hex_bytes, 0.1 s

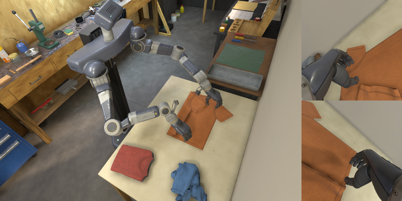R 102 1006 592, 1 100 -1, 86 -1 -51, 42, tips 15 18 124, 21 75 125, 4 75 125, -12 76 122, -28 78 109. L 328 1009 810, 1 100 -1, -86 1 52, 43, tips 15 -18 124, 21 -75 125, 4 -75 125, -13 -76 122, -28 -77 109. Base. Camera 1859, -8 75 66, 99 10 0

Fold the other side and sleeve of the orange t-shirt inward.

7F281D7DE8008008008E48008008008008008008008008008008008008008008008057D17D880D8198008ED800800800800800800800800800800800800800800800800800800
